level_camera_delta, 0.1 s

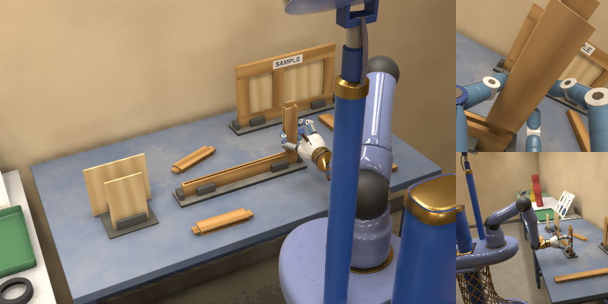R 166 973 1588, -41 0 91, 91 0 41, 46, tips 0 -39 147, 21 15 144, -22 15 145. Base. Camera 1106, -3 55 84, 100 5 0

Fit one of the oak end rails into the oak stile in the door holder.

R500508500500500500485t500518496i500489498m502489498 B500500500
